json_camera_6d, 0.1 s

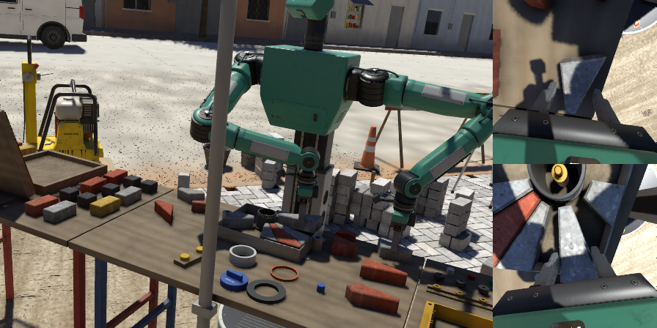R 192 181 1737, -9 95 31, 13 -29 95, 56. L 497 264 1656, -9 95 29, 44 -22 87, 63. Base. Camera 748, 9 -95 -30
{"right": {"position": [0.192, 0.181, 1.737], "rotation": [-0.988, -0.123, 0.096, 0.128, -0.294, 0.947], "gripper": 0.056}, "left": {"position": [0.497, 0.264, 1.656], "rotation": [-0.895, -0.207, 0.396, 0.437, -0.223, 0.871], "gripper": 0.063}, "base": [0.000, 0.000, 0.000]}

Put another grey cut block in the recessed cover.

{"right": {"position": [0.191, 0.196, 1.742], "rotation": [-0.988, -0.121, 0.096, 0.128, -0.293, 0.948], "gripper": 0.046}, "left": {"position": [0.497, 0.272, 1.659], "rotation": [-0.895, -0.207, 0.395, 0.436, -0.222, 0.872], "gripper": 0.063}, "base": [0.000, 0.000, 0.000]}
